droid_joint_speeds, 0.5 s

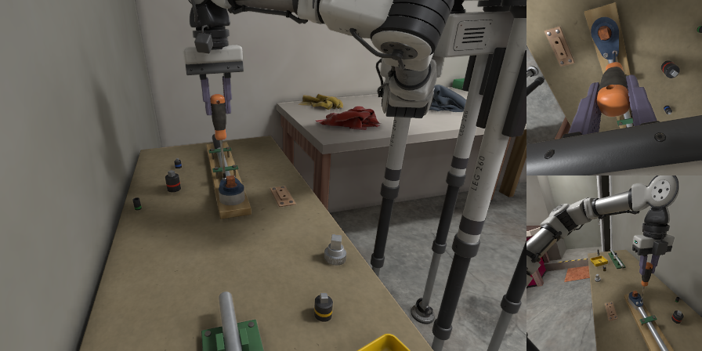R joints -55 117 76 100 61 98 -136, 698 -14 218, 1 2 -100, 100 -9 0, 29. Torso joints 583. Camera 799 677 392, -24 -87 -44, -96 29 -4

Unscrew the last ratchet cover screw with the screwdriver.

[0.07, -0.25, -0.22, 0.00, 0.19, 0.23, 1.54, 0.82, 0.001]
